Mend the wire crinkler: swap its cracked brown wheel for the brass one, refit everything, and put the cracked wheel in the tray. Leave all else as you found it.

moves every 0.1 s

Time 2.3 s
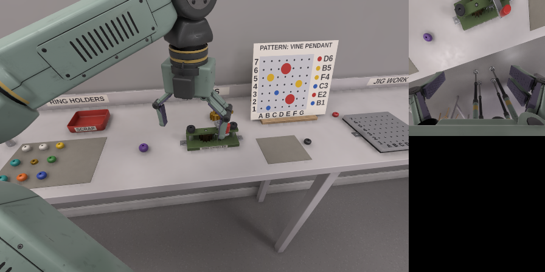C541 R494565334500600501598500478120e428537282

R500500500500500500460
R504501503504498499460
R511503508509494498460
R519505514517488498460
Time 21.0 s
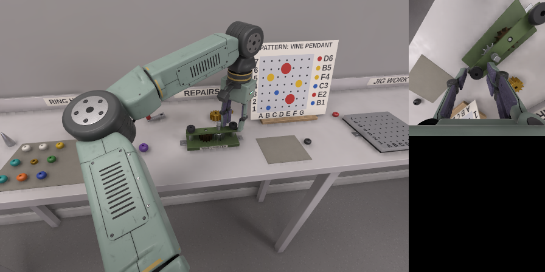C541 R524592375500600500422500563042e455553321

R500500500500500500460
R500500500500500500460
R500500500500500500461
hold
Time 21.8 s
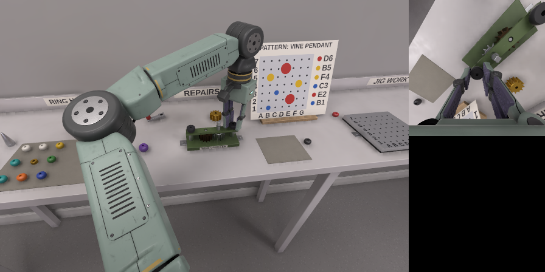C541 R524592375500600500422500563025e455553321

hold
R499500501500477500500
R499500501500455500500
R499500501500444500500
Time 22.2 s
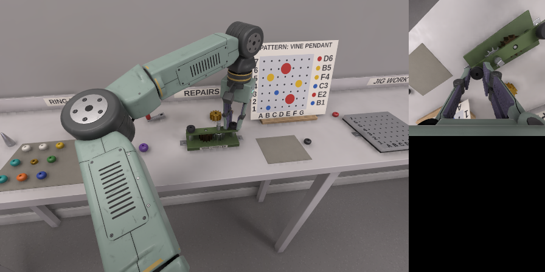C541 R524592375500600500411500546025e455551320

R499500501500442500500
R499500501500443500500
R499500500500443501500
R499500500500444501500
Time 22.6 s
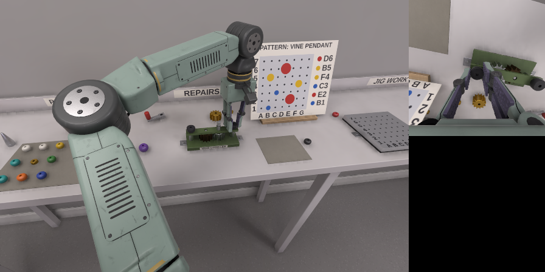C541 R524592375500600500409500459025e455546318

R499500500500443500500e501490496
R499500500500444500500e501496499
R499500500500443500500
R500500500500443500500e501501501
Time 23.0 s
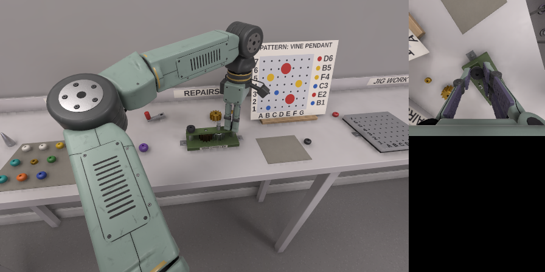C541 R524592375500600500467500406025e455543317

R500500500500443501500
R500500500500443500500e501498500
R500500501500443500500e500501501
R500500501500444500500
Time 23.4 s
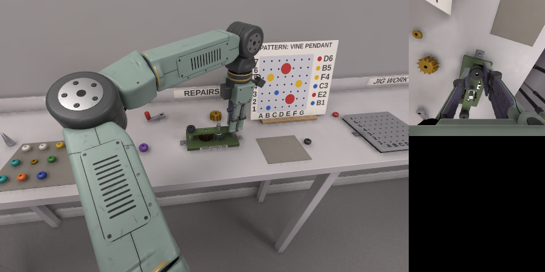C541 R524592375500600500547500411025e455543317

R500500501500444500500e500503501
R500500501500445500500e500502501
R500500501500444500500e500499500
R500500501500444500500e500500500
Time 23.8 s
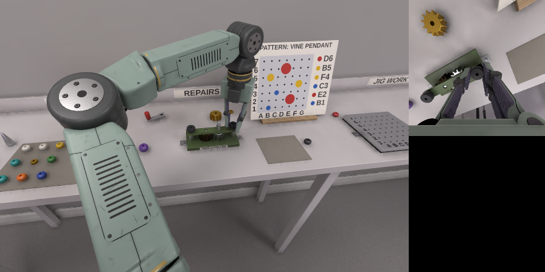C541 R524592375500600500596500473025e455543317

R500500501500444500500
R500500501500444500500e500503501
R500500501501444500500e499502501
R500500501501443500500e500499500
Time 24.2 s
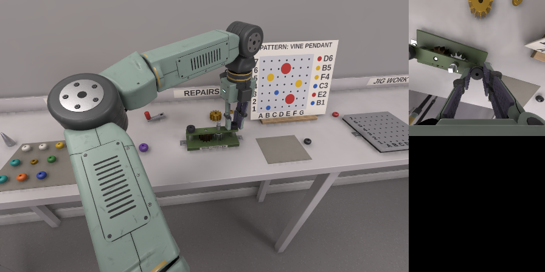C541 R524592375500600500586500551025e455543317

R500500501500444500500e500500500
R499500501500444500500
R499500501500444500500e500502501
R499500501500444501500e500502501
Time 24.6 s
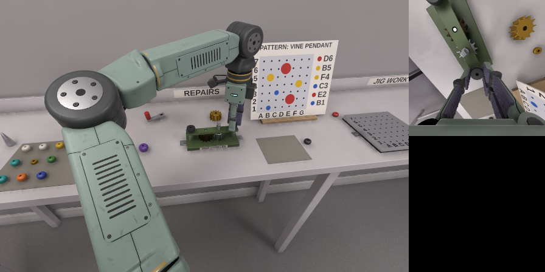C541 R524592375501600500533500594025e455543317

R499500501500447501500
R499500501500466501500
R499500501500487501510
hold
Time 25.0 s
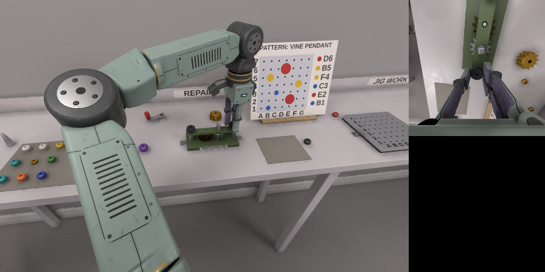C541 R524592375500600500473500596026e456541317

R500500501500500500500
hold
hold
hold
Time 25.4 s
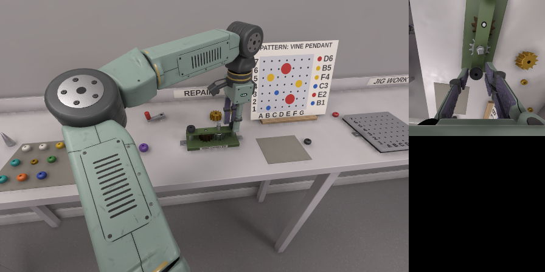C541 R524592375500600500473500596035e456541317

R500499500500523500500
R500499500500546500500
R500500500500556500500
R500501500500558500500
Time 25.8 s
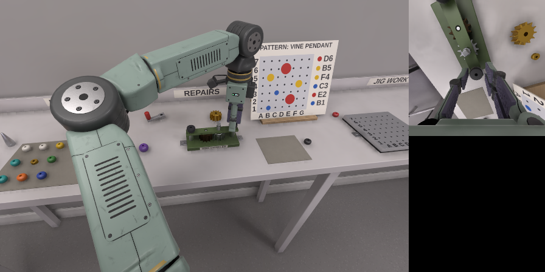C541 R524592375500600500534500594035e455545318

R500500499500558500500
R500500500500558500500e499516506
R500500500500558500500
R500501500500558500500
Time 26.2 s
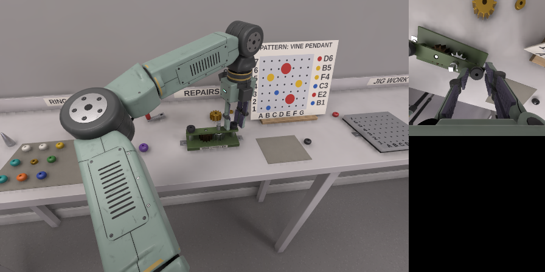C541 R524592375500600500592500538035e455551320

R500500500500558500500e499505501
R500500500500558500500e500498499
R500500500500557500500
R499500500500556500500
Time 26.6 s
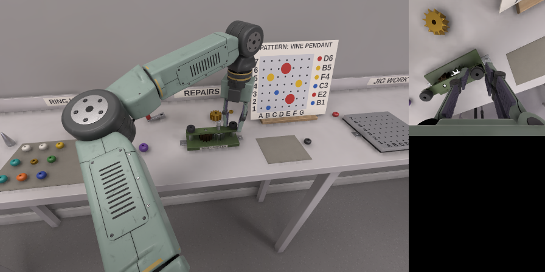C541 R524592375500600500590500457035e455552321

R500500500500557500500e500499500
R500500500500558500500
R500500500500557500500e500499500
R500501501500557500500e500495498
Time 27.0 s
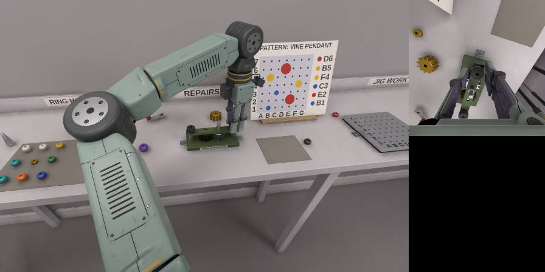C541 R524592375500600500529500404035e455553321

R500500500500558500500
R500499500500557500500
R500500500500556500500e499499499
R500500500500557500500
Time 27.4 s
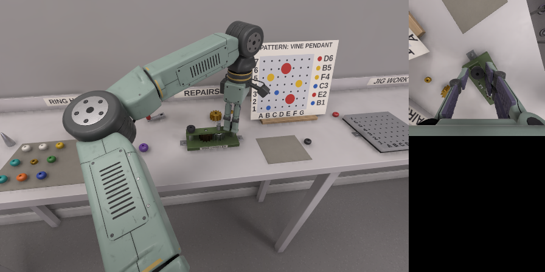C541 R524592375500600500450500413035e455553321

R500499499500557500500e499502500
R500501500500558500500e500497499
R500501501500558500500e500495498
R500499500500555500500
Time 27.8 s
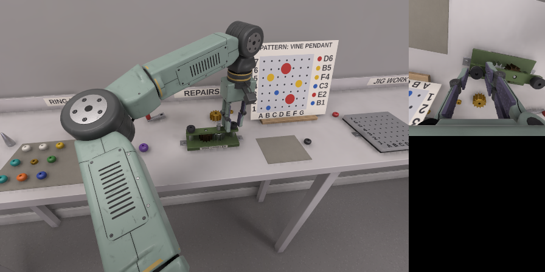C541 R524592375500600500402500479035e455552321

R500500500500534500500
R500500500500513500500
R500500500
R500500500500500500465
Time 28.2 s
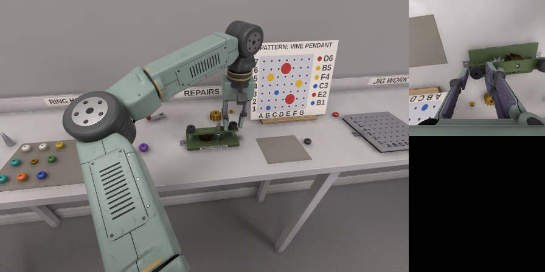C541 R524592375500600500400500499035e455553321

hold
hold
hold
hold
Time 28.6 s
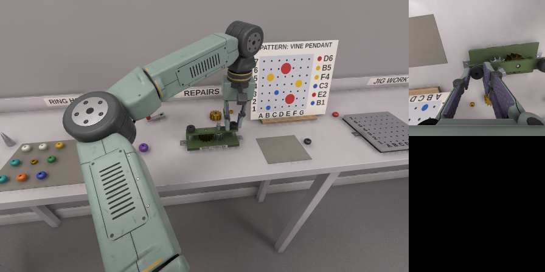C541 R524592375500600500400500499025e455553321

hold
hold
hold
R499500500500496500500
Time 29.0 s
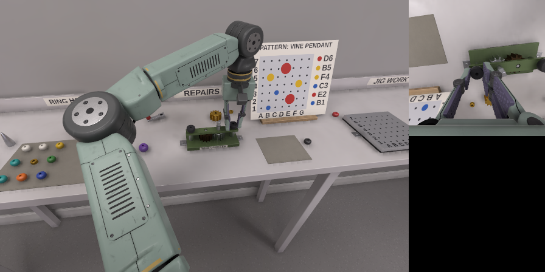C541 R524592375500600500400500499025e455553321

R499500500500477500500
R499500500500455500500
R499500500500444500500
R500500500500442500500
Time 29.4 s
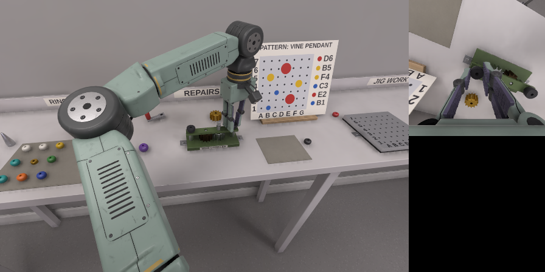C541 R524592375500600501413500450025e455550320

R500500500500441500500
R500500500500443500500
R500500500500442500500
R500500500500441500500
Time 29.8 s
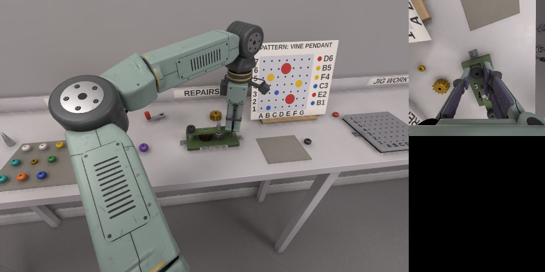C541 R524592375500600500491500400025e455544318

R500500501500443500500e501497499
R500500501500443500500
R500500501500442500500e500503502
R500500501500441500500
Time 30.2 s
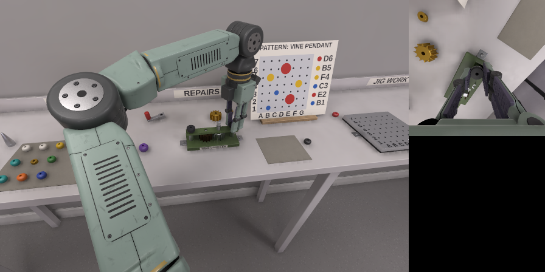C541 R524592375500600500560500420025e455543317

R500500501501442500500e500498499
R500500501501441500500e500502501
R500500502501442500500
R500500502500443500500e500502501
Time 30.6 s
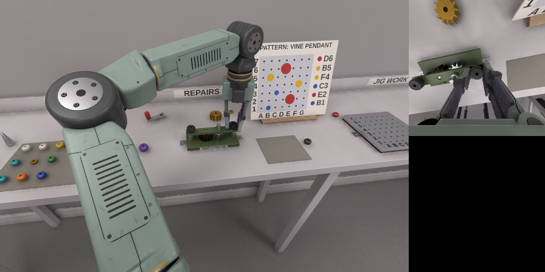C541 R524592375500600500600500500025e455542317

R500500502500443500500e500501501
R499500502501441501500e500503501
R499500502501441501500e500501500
R499500502500442501500e500499499
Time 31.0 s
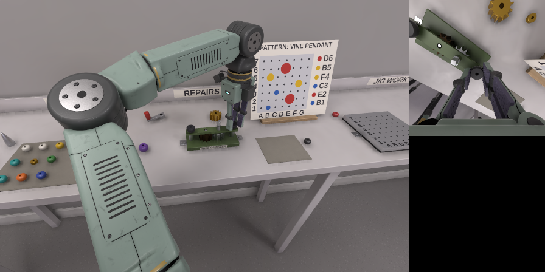C541 R524592375500600500574500568025e455543317

R499500502500442500500e500501501
R499500502500443500500
R498500501500442501500
R498500501500446501500e503487495
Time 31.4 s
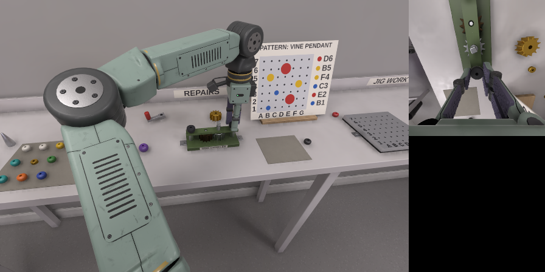C541 R524592375501600500489500599025e456541316

R498500501500465501500
R498500501500486501510
hold
hold
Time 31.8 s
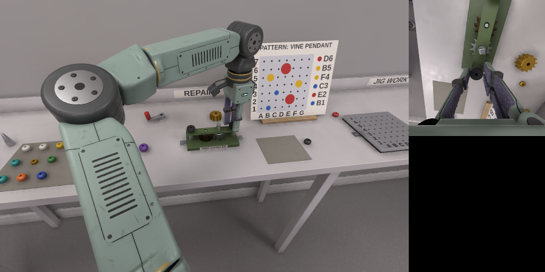C541 R524592375500600500468500595029e456539316

hold
hold
R501499500500500500500
hold
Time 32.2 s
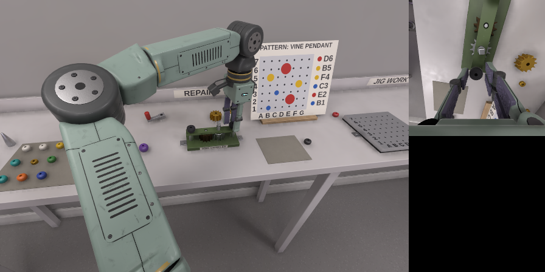C541 R524592375500600500468500595035e456539316

hold
hold
R500500500500523500500
R500500500500547500500
R500501500500558500500
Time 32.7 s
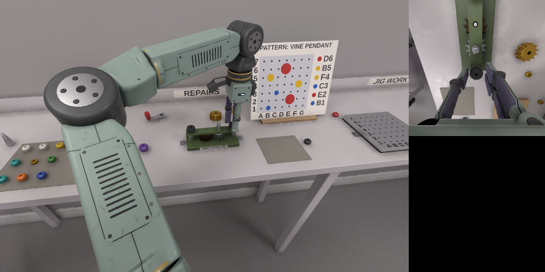C541 R524592375500600500500500600035e456541317

R500501500500557500500
R500500500500557500500
R500500500500557500500
R500500500500557500500e499516506
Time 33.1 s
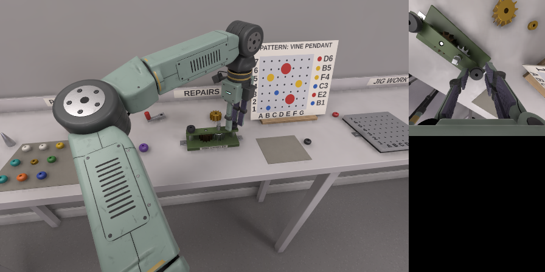C541 R524592375500600500567500574035e455547319

R500500500500557500500
R500500500500558500500
R500500500500557500500
R500500499500557500500e500499500
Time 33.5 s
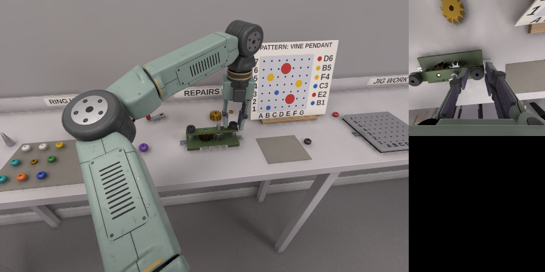C541 R524592375500600500600500500035e455553321

R500501500500557500500
R499500500500559500500e500500500
R500500500500557500500e500496498
R500500500500556500500
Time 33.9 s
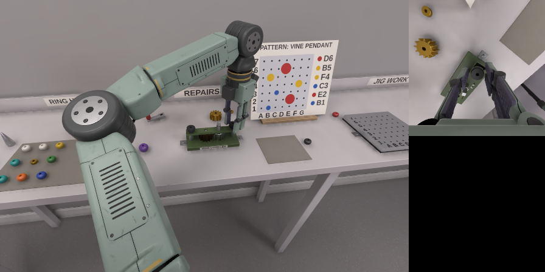C541 R524592375500600500559500419035e455552321

R500500500500557500500
R500500501500557500500e500499500
R500500500500559500500e500496499
R500499499500557500500
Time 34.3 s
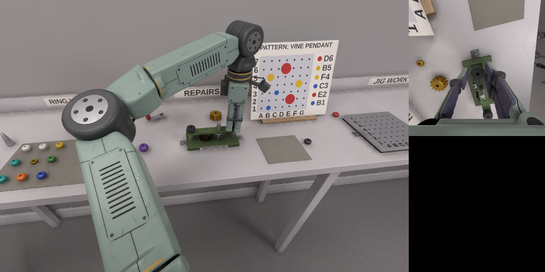C541 R524592375500600500480500402035e455552321

R500501500500557500500e500498499
R500501501500558500500
R500499500500557500500
R500500500500558500500e500500500
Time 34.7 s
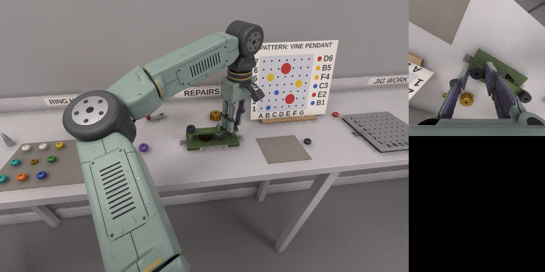C541 R524591375500600500415500448035e455553321

R500501500500554500500e499493497
R500500500500536500500
hold
R500500500
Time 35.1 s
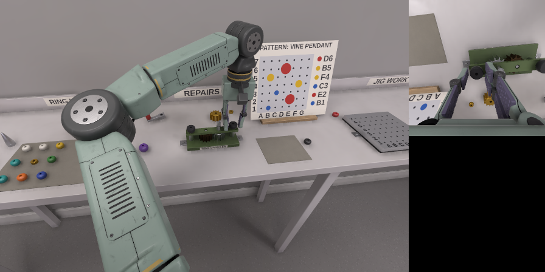C541 R524592375500600500400500498035e455552321

R500499500500500500465
hold
R500500500
hold
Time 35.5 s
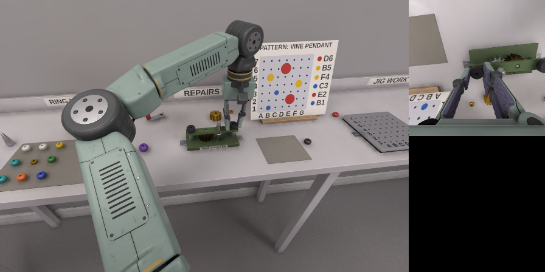C541 R524592375500600500400500498026e455552321

hold
hold
hold
hold
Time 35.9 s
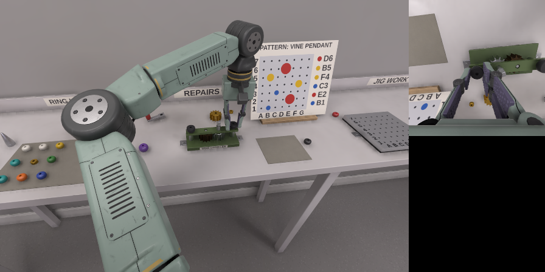C541 R524592375500600500400500498025e455552321

R499500500500496500500
R499500500500477500500
R499500500500455500500
R499500500500444500500
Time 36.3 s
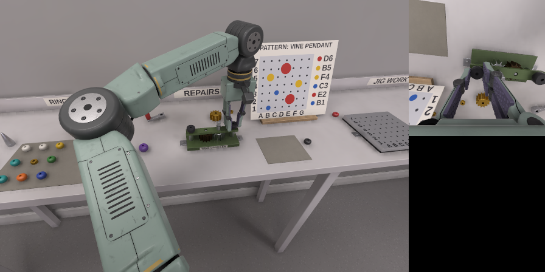C541 R524592375500600500403500477025e455550320

R499500500500441500500
R500500500500441500500
R500501500500442500500
R500501500500443500500
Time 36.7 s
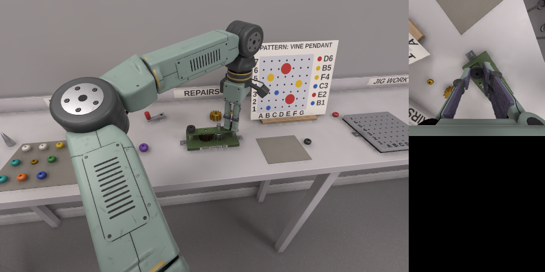C541 R524592375500600501462501408025e455545318

R500501500500442500500e501495498
R500501500500441500500
R500501501500442500500e500503502
R500501501500442500500
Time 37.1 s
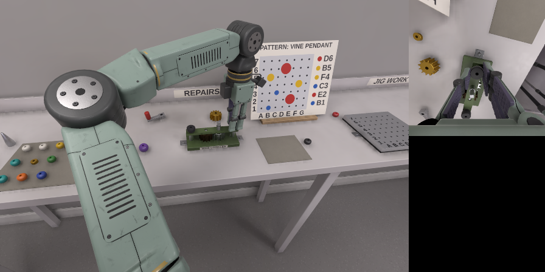C541 R524592375500600500544500410025e455543317

R500501501500443500500e500503502
R500501501500442500500e500503501
R500501501500442500500e500501500
R500501501500441500500e500502501
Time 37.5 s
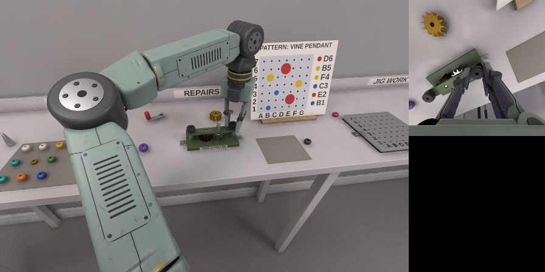C541 R524592375500600500596500471025e456543317

R500501502500441500500
R500501502501443500500e500500500
R499501502501443500500e499502500
R499501502501442500500e499500499
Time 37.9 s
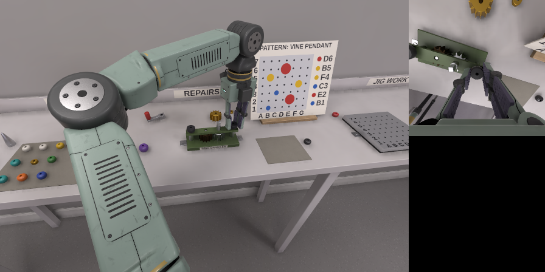C541 R524591375500600500586500551025e456543317

R499501502501441500500e499501500
R499501502501441500500
R499501501500442500500e499503501
R499501501500442501500e500502501
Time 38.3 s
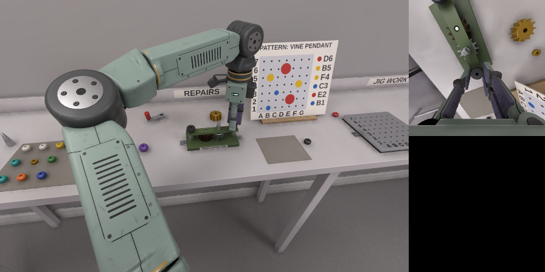C541 R524592375500600500529500596025e455543317

R499501501500445501500
R499501501500464501500
R498501501500486500510
hold
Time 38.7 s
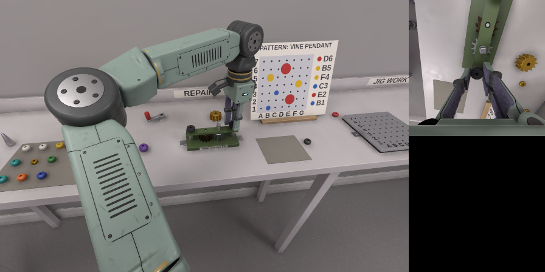C541 R524592375501600500467500594025e456541317

R499500501
hold
hold
R500500500
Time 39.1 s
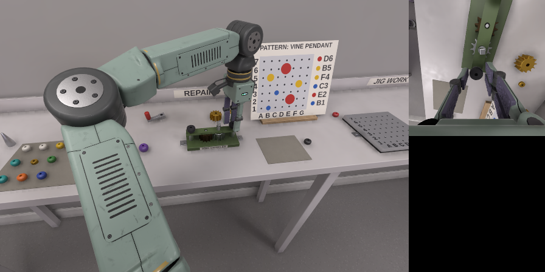C541 R524592375500600500467500594035e456541316

hold
hold
R500500500500522500500
R500500500500543500500
R500500500500552500500
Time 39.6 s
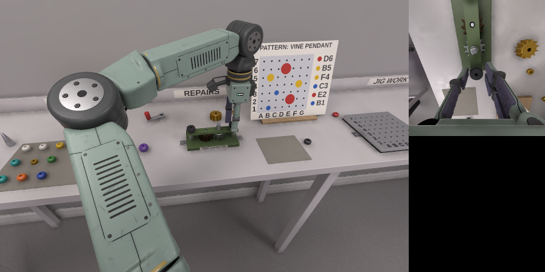C541 R524591375500600500496500600035e455543317

R500500500500554500500
R500500499500555500500e498516506
R500501500501554500500
R500501500500552500500
